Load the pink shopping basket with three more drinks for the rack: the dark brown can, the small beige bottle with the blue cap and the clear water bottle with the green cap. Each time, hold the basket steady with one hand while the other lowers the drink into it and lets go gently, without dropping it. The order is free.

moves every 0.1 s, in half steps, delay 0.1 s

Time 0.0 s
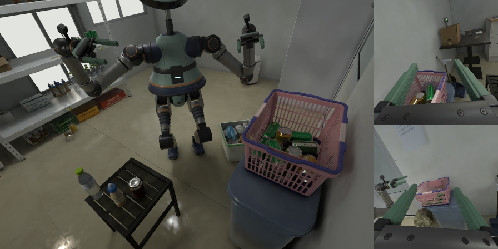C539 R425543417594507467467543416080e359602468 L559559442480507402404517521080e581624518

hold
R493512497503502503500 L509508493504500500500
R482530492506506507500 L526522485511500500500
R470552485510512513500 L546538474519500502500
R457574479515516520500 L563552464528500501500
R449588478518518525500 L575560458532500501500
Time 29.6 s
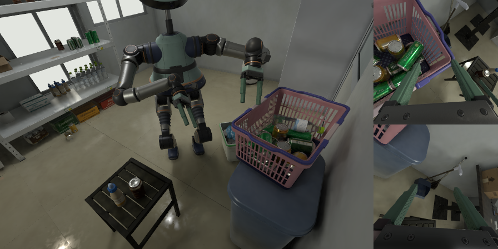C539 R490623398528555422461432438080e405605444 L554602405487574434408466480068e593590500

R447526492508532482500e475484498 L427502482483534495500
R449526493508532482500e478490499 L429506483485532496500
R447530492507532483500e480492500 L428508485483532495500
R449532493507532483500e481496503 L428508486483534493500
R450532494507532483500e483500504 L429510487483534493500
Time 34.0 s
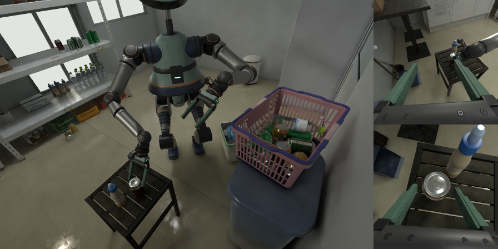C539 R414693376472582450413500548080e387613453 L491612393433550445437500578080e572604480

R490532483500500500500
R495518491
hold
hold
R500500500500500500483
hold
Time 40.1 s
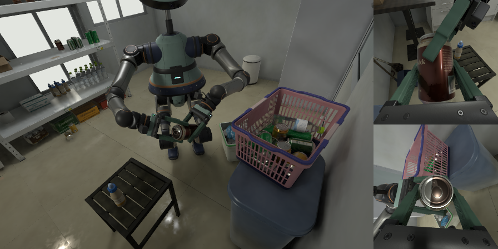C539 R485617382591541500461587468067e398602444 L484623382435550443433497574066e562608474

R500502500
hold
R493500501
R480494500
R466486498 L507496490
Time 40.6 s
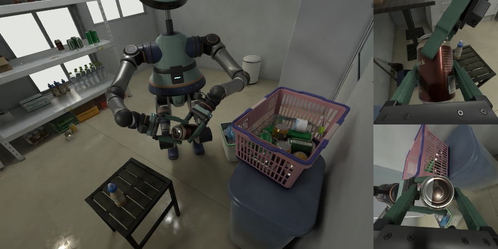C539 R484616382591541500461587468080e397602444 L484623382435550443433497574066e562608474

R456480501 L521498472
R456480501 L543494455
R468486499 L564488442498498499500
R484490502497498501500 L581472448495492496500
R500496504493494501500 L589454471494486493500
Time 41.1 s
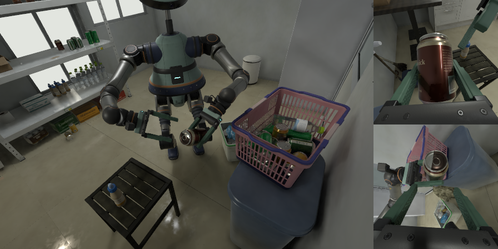C539 R474612382591541500461587468080e391601445 L495621372436550442432498574066e560605471

R517498512486490503500 L594440488491482490500
R528498516480486502500 L593436496491482490500
R533498519475482502500 L591438500493482491500
R537498520472478505500 L596436500491482490500
R538498523472478505500 L599444503491482490500
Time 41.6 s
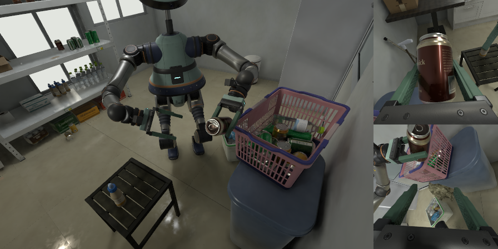C539 R480612385590544505465578449080e393600444 L521605370451550429421510561066e571597475

R536500522472480503500 L601452504491480490500
R538500523470478504500 L606462506494480489500
R539498521470478504500 L608472512501478487500
R539498521472478505500 L610484517508476486500
R537500520472480505500 L611496519517476486500
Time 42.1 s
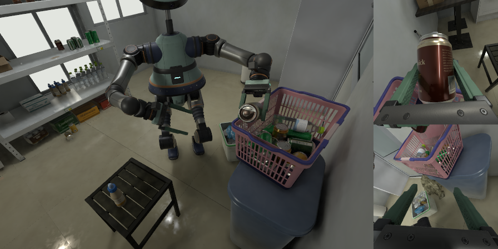C539 R491612391586550510475559423080e399598442 L549595372471552420413521545066e582591483

R537500520471480503500 L614506523522476485500
R537498520471478503500 L611516526521476487500
R537498520472478505500 L610522528519476486500
R536498522472478505500 L609526529519476486500
R535500519472480503500 L607524529521476487500
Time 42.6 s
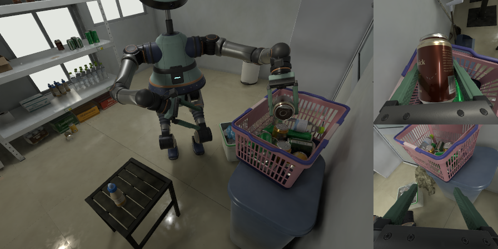C539 R501612397581557512490534406080e406596441 L581599379497569428407525528066e587584488

R537498520472480503500 L607526530522476485500
R537498520470478504500 L607524530519478486500
R537500520470478504500 L597522528516480487500
R537500520472480505500 L577516522515482489500
R535500519472480505500 L552510516509488493500
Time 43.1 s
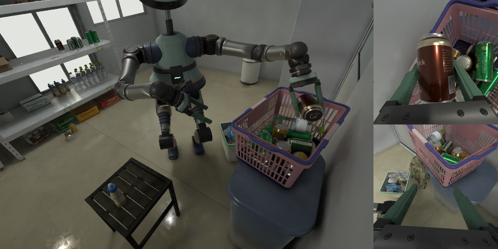C539 R512612402576564512510507401080e413593440 L609606387519580443406532513066e588581489

R530498515470482504500 L528504510504494495500
R523498508466486503500
R517500505464490502500
R515500504466490503500 L498498499500500500500
R515498504465490505500
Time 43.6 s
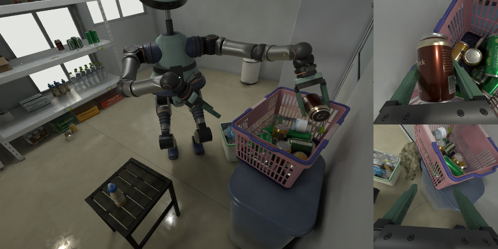C539 R519612406572569501524477406080e417591439 L614607389524581447407534511066e587580488

R518496503463490504500
R516498503464490502500
R517500505466490503500
R515498504466492503500
R518498503464492502500
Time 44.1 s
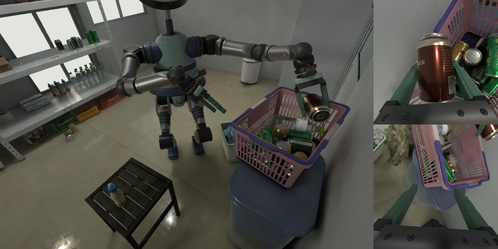C539 R524612407570570485534449421080e417589439 L614607389524581447407534511066e587580487

R517498501465492505500
R517498501465490505500
R515500500466490503500
R513502499466490503500
R530514496472492503500
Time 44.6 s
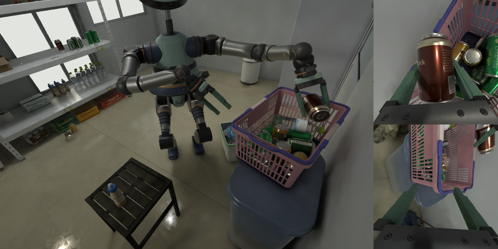C539 R528612407570564469542428445080e418587439 L614607389524581447407534511066e587580487

R554534486487496501500
R563546481
R546538483
R526522489
R511510496
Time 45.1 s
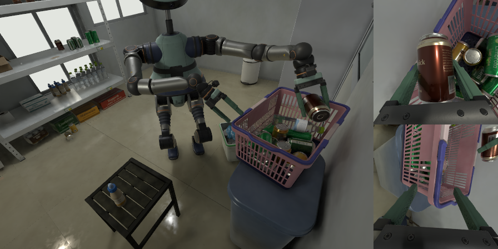C539 R540620403570562465544423454080e429590441 L614607389524581447407534511066e587580487

hold
hold
hold
R519518491502502501460
R536534483502502501460
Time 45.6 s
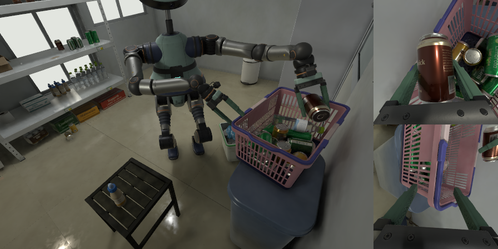C539 R541621402570562464544423453080e431591442 L614607389524581447407534511066e587580488

R527526488500500500460
R509508495498500499460
R498500499500500500460
R499500502500500500460 L500500500
R500498500500500500460 L500516500
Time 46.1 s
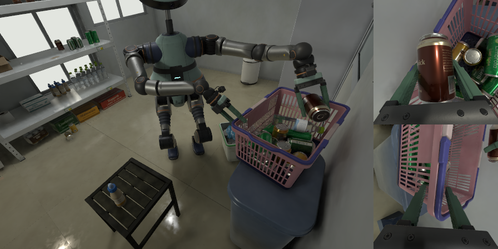C539 R546626400570562464544424453038e437592444 L614607389524581447407534511066e587580487

R499500502500500500467 L499536502
L499558502
L500574500
L500584500
L499586502
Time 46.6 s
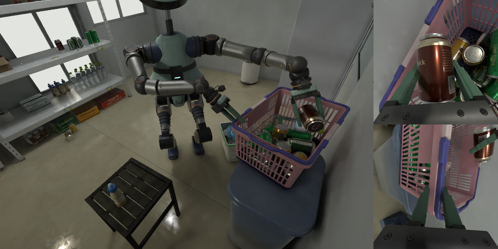C539 R546625400569563465544425452024e437591444 L614622389524581447407535511066e588585489

L499584502
L499580502
L497568501
L498552499
L500538500
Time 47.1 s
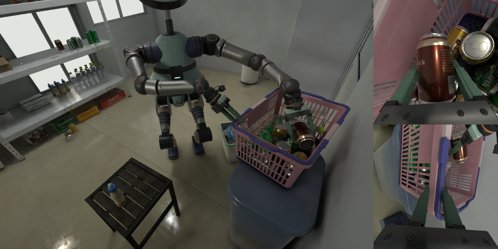C539 R546625400569563465544425452024e437591444 L614643389524581447407535511066e587594491

L500530500
L499526502
L499522502
L500512500
hold
